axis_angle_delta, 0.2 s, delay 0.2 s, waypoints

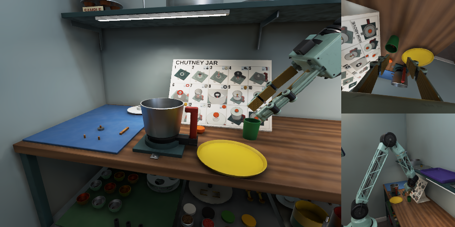R 486 -403 122, 58 26 -78, -50 86 -8, 68. Camera 416 180 266, 55 -78 -30, -81 -58 1

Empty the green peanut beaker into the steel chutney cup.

position: -1.6 -4.6 -2.8; rotation: 0.63 -0.26 -0.74 9.9
